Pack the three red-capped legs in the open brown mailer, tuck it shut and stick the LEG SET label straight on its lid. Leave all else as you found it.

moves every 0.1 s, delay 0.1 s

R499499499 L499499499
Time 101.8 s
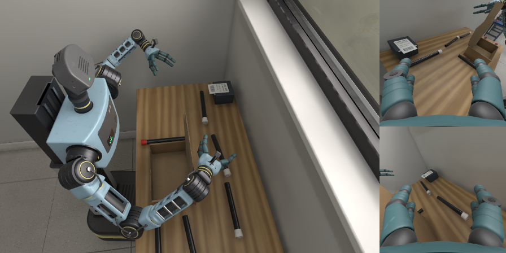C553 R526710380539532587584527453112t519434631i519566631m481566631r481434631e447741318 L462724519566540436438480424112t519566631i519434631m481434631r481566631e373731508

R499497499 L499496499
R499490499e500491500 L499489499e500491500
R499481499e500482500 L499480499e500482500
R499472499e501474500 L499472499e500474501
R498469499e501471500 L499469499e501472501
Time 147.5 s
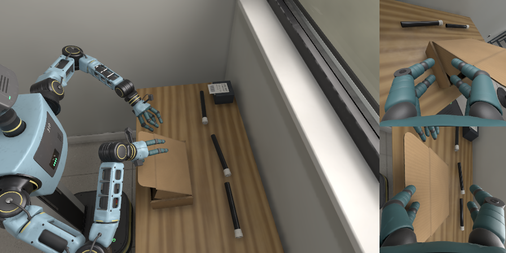C553 R460715379542579546585449511099t519442631i519557631m481558631r481444631e431700283 L463737431565557450470459414030t519523631i519477631m481477631r481523631e361698493

R480538502489507497500 L564505473505495491500
R482537501490507497500 L561509464506495491500e554550460
R485534501491506498500r500497499 L557513456506494491500e553544454
R488530501492505498500r500497499 L553516450506494491500
R491527501492505499500 L548518446506494491500
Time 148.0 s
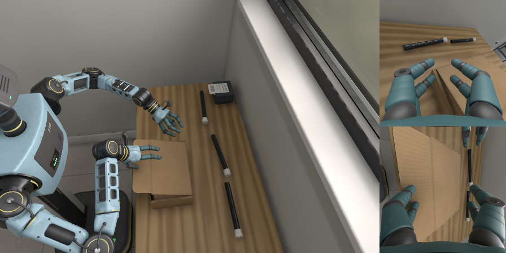C553 R454729379548582531584447510099t519442631i519557631m481558631r481442632e432703288 L486740423573553457471467410030t519523631i519477631m481477631r481523631e377715482

R493525501493504499500 L543521444506494491500
R494524501494504499500r500496499 L534523447505495491500
R495524501494504498500 L524524453504496492500
R495524502494504498500 L511524466503497494500
R496525502493504498500r500497499e504499515 L501521478
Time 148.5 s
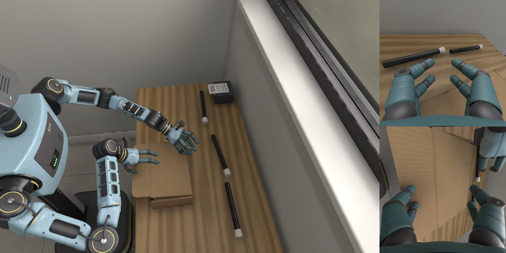C553 R451739379551584520584447510099t519442631i519557631m481558631r481442631e433706294 L503748403581547465474476406030t519523631i519477631m481477631r481523631e392727461

R497526503493505498500e507493515 L496516489
R498526502494505498500e508488515 L495511495
R499526502495504499500r500498499 L497506498
R500525501496503499500
R500521500
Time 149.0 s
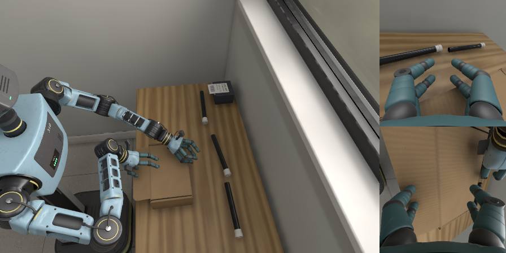C553 R450749380554584509583445510099t519442631i519557631m481558631r481441631e435704300 L503754398583545467475478406030t519523631i519477631m481477631r481523631e391732455

R500517500 L499501499
Rt500497499r500501500
Rr500502501
Rt500497499 Lr500501501
Rt500497500
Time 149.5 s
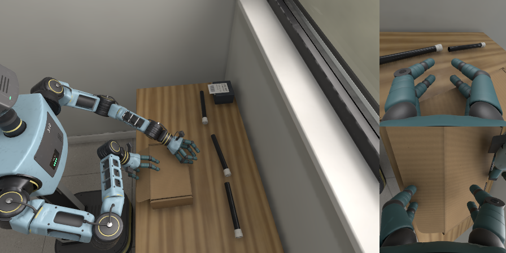C553 R450755380554584507583446510098t519443631i519557631m481558631r481441630e434705302 L503754398583545467475479406030t519523631i519477631m481477631r481523631e391732455

Rt500497500 Lm500499500
Rr500501500
R500502499 L499500500
R500508500500499497500 L498500502500499500500
R499515500500498494500r500501500e500501501 L497500504500498500500
R500519500500498492500e500501503
R501519500501499490500e501498505 L498500503
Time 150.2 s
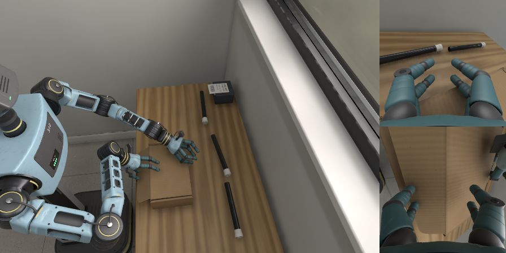C553 R450757380555583507582444510100t519441631i519557631m481558631r481442631e434706302 L503755398583545468475479406030t519523631i519477631m481476631r481524632e391732455

R503518500501500490500e502497506 Lm500501500
R504516500501500489500e502497507 L500501501500499501500
R507511500501500490500e502497507 L501502500499499507500
R509505501501499492500t500501500r500500501e503493505 L502503500498500514500e517486503
R509497501t500502500e505488503 L502503499498500520500r500499499
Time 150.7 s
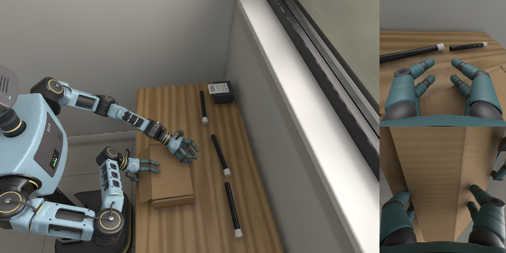C553 R452763380565575508575434510102t519439631i519558631m481558631r481441630e435705304 L503755399583547469477478405030t519523631i519477631m481477631r481524632e391732455

R510491501501500499500t500503500e506483502 L502504500498500522500
R512484501500500503500e507477500 L501505500497500523500
R513480501500500507500r500502501e506477498 L501505499497500523500
R514479502499500511500t500502501r500503501 L500506499497500524500
R515478502498501514500 L499506499497500524500
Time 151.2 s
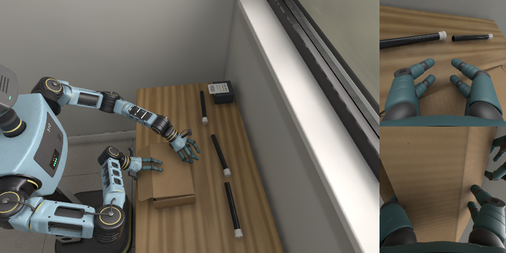C553 R455760381566575509574433511102t519441630i519559631m481559631r481440631e437698305 L504757399567567467484469406030t519523631i519477631m481477631r481523631e400724455

R517478502498501516500m500498501r500504501 L499506499497500524500
R518478502498501517500t500504501i500496501m500496501r500505501 L498507499497500523500
R518479502498501517500t500505502m500494502 L497507498497500523500r500501500
R518482502499501517500i500493502m500492502 L496507498497500522500
R518488502499500516500i500491503m500490503r500505502 L496505498498500517500
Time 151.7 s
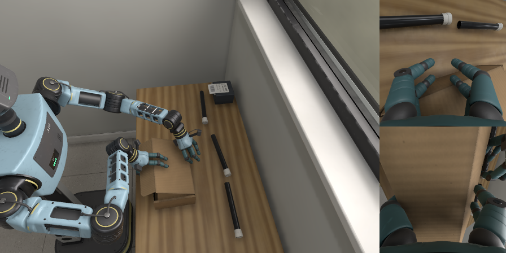C553 R460750382550586506585449512107t519440630i519564629m481564629r481441631e439691303 L504760399540584463496461408030t519523631i519477631m481477631r481523631e411716446

R517494502499500514500t500505502i500490503m500489503 L496504498r500501501
R516499501499501512500i500488504m500487504
R513503501499501511500t500505502i500486504m500485504
Ri500485504m500484505
R505505500i500483505m500482505
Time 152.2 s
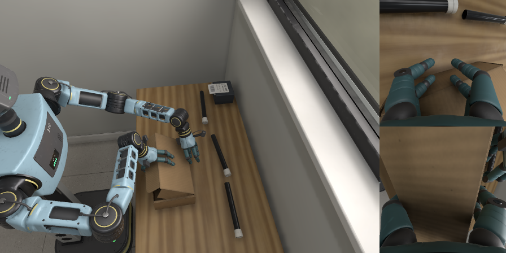C553 R466747383539592506591460513107t519442631i519565629m481566629r481443632e439689304 L503760399530587461501459409030t519523631i519477631m481477631r481523631e414713443

Rt500504501i500487504m500486504r500504501
Rt500507501i500484504m500483504r500509501
Rt500510502i500478505m500477505r500515502
Rm500478505r500513502
Rt500504501i500483504m500482505r500505501
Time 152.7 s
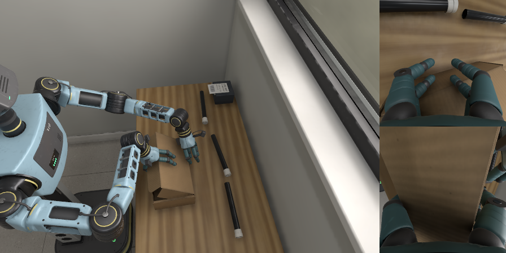C553 R467747383539592506591461513103t519445632i519564629m481565629r481448632e439689304 L503760399530587461501459409030t519523631i519477631m481477631r481523631e414713443

Rt500501500i500486504m500485504r500499500
R501507500499500507500t500499500i500489504m500488504r500496500
R505508501498498510500t500498500i500490503m500489504r500496500 L499502501501499499500
R508510502498496513500i500491503m500490503r500497500 L500503503501498499500r500502500
R508510502498497514500 L500503504501497499500
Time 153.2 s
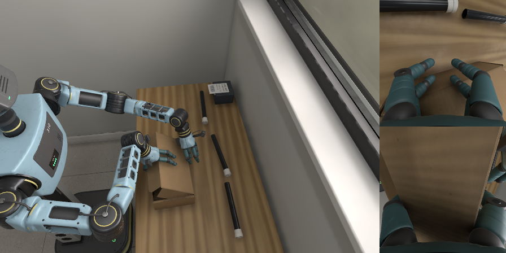C553 R467747383538592506591462513105t519444632i519565629m481566629r481446632e439689304 L503760399530587461501459409030t519523631i519477631m481477631r481523631e413713443

R506510502498498514500t500505501i500484504m500484504r500507501 L500504505501497499500
R504511501498499513500t500509501i500478505m500477505r500515502 Lm500499500
R502511500498499513500t500511502i500473506m500473506r500518503 L499503503
R500512500498499513500t500508502i500476506m500476506r500513502 Lr500499500
R498513499498500514500t500502501i500481505m500481505r500505501 Lr500498500
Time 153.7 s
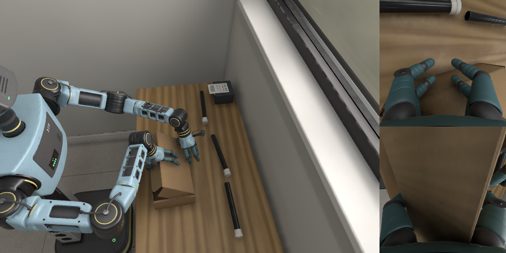C553 R469748384529595505594470517104t519447632i519567628m481567628r481448632e439689306 L503761400532587463503460408030t519523631i519477631m481478631r481525631e413714444

R496514499497500515500t500498500i500484505m500484505r500499500 Lm500498500
R495513498497500515500t500497499i500485505m500485505r500497500 Lr500498500
Rt500497499i500485505m500485505r500497499 Lr500498500
Rt500499500i500482506m500482506r500501500 Lr500498500
Rt500502501i500479507m500479507r500504501
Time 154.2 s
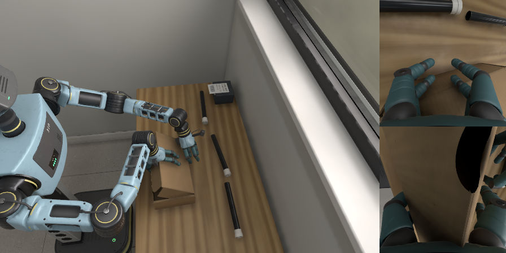C553 R468750384523597504596477517112t519444632i519573626m481574625r481445632e439690307 L503761401532587463504460408030t519523631i519477631m481476631r481524631e413714444

Rm500477508r500506502
Rt500505501i500475508m500475508r500508501
Rt500508501i500471508m500471508r500512501
Rt500508501i500469509m500469509r500513502 Lr500498499
R497506499499500505500t500505500i500472508m500472508r500509501
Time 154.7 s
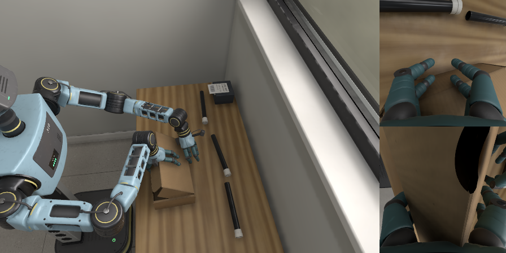C553 R468750384523597504596477517109t519448632i519573626m481573625r481449632e439690307 L503761401532587463504460408030t519523631i519477631m481476631r481523631e413714444

R496502499500499500500t500501500i500476508m500476508r500503501
R495497499501499495500t500497500i500479507m500479507r500499500 Lm500501500
R493492499501499491500t500496500i500483506m500483506r500497500 Lm500501500
R489487498501499490500t500496499i500488504m500487504r500497499 Lr500501501
R486484498501499490500i500493502m500492502r500497499
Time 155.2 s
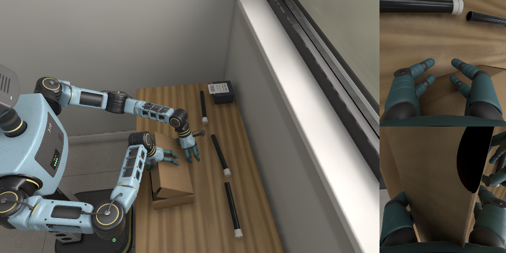C553 R468749384531595506593469517103t519446632i519565629m481566629r481448633e439689305 L504762401532587463504460408030t519523631i519477631m481477631r481522630e412715444

R484482498t500499500i500495501r500499500
R482482497500500499500t500499500
R482481497499500504500i500498501m500498501r500500501
R482480497499500508500t500499500
R483480497498500511500
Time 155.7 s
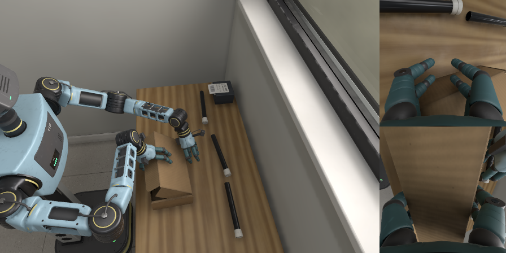C553 R462741383537593507591462518101t519443631i519560631m481560631r481443632e439686302 L503761401532587463504460408030t519523631i519477631m481477631r481523631e412715444

R484480497498500512500t500502500i500494501m500494501r500503500
R487483498498500511500t500506501i500489502m500489502r500509501
R490487498499500509500t500499500i500498500m500499500r500498499
Rm500501500r500495499
R496496499t500496499i500502499r500493498
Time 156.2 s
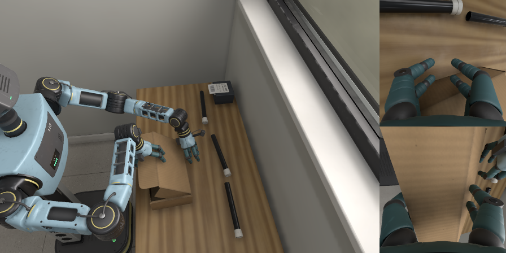C553 R457735382524597505595475518096t519444632i519557632m481557631r481446632e439683303 L503761401532587463504460408030t519523631i519477631m481477631r481523631e412715445

Rr500497499
hold
hold
R495495499499499499500 L497499499
R492489498 L496499498499499500500
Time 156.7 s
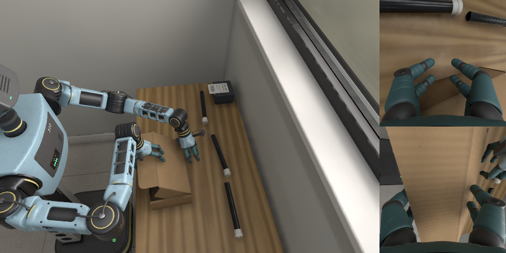C553 R456734381522597505596477518101t519441631i519558631m481558631r481442631e439683303 L503761401532587463504460408030t519523631i519477631m481477631r481523631e412715445

R491483499499499503500 L494499497
R493480499498500508500 L493498497
R497478500498500512500 L493499497500498500500
R500478500498500514500 L493499497
R501481500498500512500 L493499497
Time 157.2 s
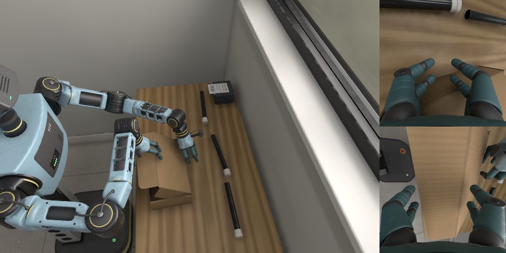C553 R454728381515599503597485519101t519441631i519558631m481558631r481442631e440681304 L502761400533587463505459409030t519523631i519477631m481477631r481523631e411716446

R500485500498500509500 L494498496500499500500
R499490500 L494498497
hold
hold
hold
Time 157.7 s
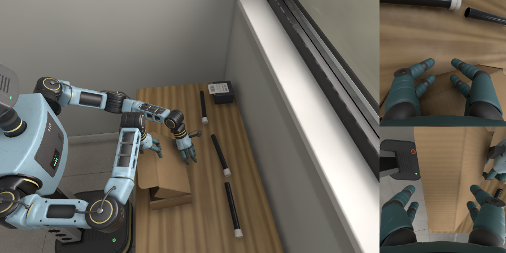C553 R454723381505600500598495520101t519441631i519558631m481558631r481442631e440679306 L500761399533587464506460409030t519523631i519477631m481477631r481523631e410717447

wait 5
R509497501
R518496503501500500500
R522500504
R520507503
R513514502
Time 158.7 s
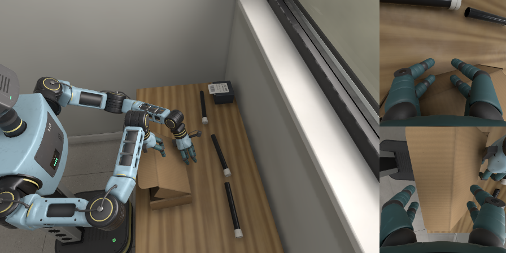C553 R458722382505600501598495520101t519441631i519558631m481558631r481442631e440679308 L500761399533587464506459409030t519523631i519477631m481477631r481523631e410717447

R507519501
R504521500500500499500
R503523500t500501500
R504523501r500501500
R506523501
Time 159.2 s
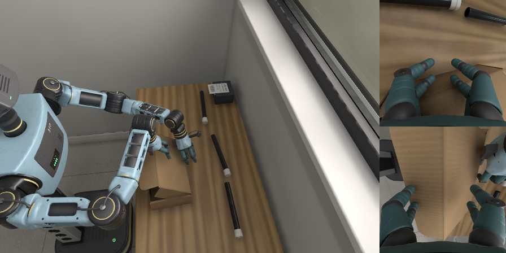C553 R462729383505600501598495520101t519441631i519558631m481558631r481441631e440681309 L500761399533587464506459409030t519523631i519477631m481477631r481523631e410717447

R507522501r500502501
R508522501t500502501
R507520501
R506516501r500503501
R503511500t500503501r500504501
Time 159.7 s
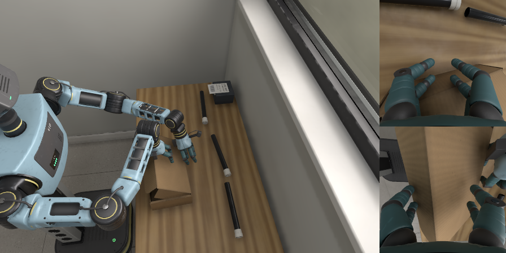C553 R465738383505600501598495520102t519440631i519558631m481558631r481440631e440685310 L500761399533587464506459409030t519523631i519477631m481477631r481523631e410717447

Rt500504501
hold
Rt500504501r500505501
R500500500t500504501
hold
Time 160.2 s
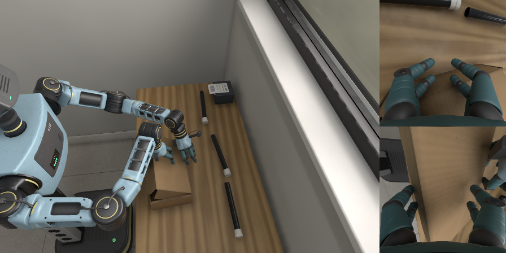C553 R466741384505600501598495520101t519441631i519558631m481558631r481441631e439686310 L500761399533587464506459409030t519523631i519477631m481477631r481523631e410717447

R500501500t500504501
R501505500
R501510501500499498500r500504501
R502514501501499497500r500504501
R501516501501499496500
